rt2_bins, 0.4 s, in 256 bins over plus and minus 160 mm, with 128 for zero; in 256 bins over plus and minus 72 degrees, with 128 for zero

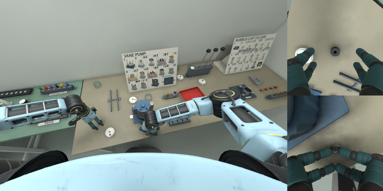R 277 -34 778, 0 1 -100, -31 -95 -1, 10, tips 19 -13 109, 19 14 109, -19 7 109, -19 -7 109. L 321 308 849, 0 0 -100, 75 66 0, 89, tips 18 53 131, 19 -52 131, -19 -52 131, -19 52 132. Base. Head 0 57. Camera 123 1 1448, 54 0 -84, 0 -100 0

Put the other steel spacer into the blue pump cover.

0 128 128 129 128 128 128 255 128 132 126 128 123 126 128 127 126 128 129 126 128 128 128 128 128 128 52 128 128 128 128 128 128 128 128 128 128 128 128 128 128 128 128 128
